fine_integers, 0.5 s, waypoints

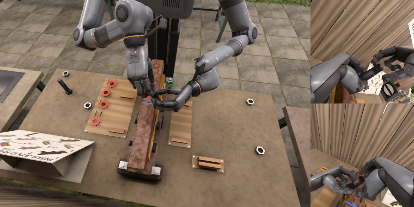R 519 21 362, 4 29 -96, 100 -2 3, 42, tips 17 17 123, 26 76 125, 6 75 124, -13 40 66. L 523 42 302, 0 -99 -14, -100 0 0, 16, tips 16 -29 123, 25 -61 125, 6 -61 125, -14 -42 56. Base. Camera 840 87 795, -51 -8 -86, -15 99 0
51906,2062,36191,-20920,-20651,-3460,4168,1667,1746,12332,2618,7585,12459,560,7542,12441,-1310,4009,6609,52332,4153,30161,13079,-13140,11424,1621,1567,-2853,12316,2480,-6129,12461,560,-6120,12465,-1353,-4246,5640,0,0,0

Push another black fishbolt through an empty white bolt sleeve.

51668,-2449,38542,-20920,-20916,-3228,4168,1679,1711,12326,2646,7625,12455,560,7501,12432,-1315,4047,6667,51746,8494,28442,13675,-13674,10974,129,2063,-5939,11077,2385,-4502,11821,560,-4518,11730,-1342,-4251,5631,1,0,0
